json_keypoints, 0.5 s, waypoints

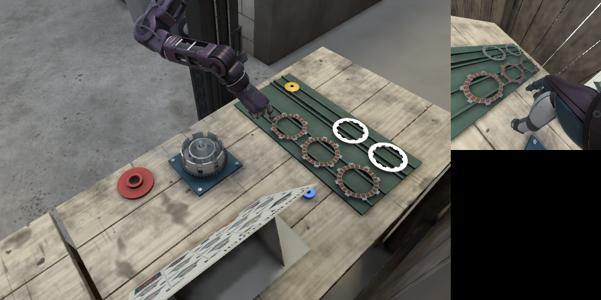R 380 -358 137, -2 15 -99, 100 4 -2, 39, tips 13 9 104, 17 86 105, 5 34 54, -8 32 50, -18 32 46. Base. Camera 748 -906 792, -43 46 -78, 77 63 -5
{"arm": {"points": [382.4, -375.3, 255.2, 350.3, -358.8, 137.0, 409.3, -356.7, 136.1], "thumb": [13.0, 8.5, 104.3], "index": [17.3, 86.4, 105.1], "middle": [4.5, 34.1, 53.9], "ring": [-7.9, 32.0, 49.6], "little": [-17.9, 31.5, 45.6]}, "base": [0.0, 0.0, 0.000]}

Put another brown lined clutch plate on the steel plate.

{"arm": {"points": [426.9, -273.7, 192.8, 396.7, -255.3, 74.4, 456.1, -257.0, 73.8], "thumb": [13.0, 8.6, 104.3], "index": [17.9, 89.4, 103.8], "ring": [-8.0, 32.1, 49.3], "little": [-17.2, 32.2, 45.7]}, "base": [-0.1, 0.2, 0.001]}
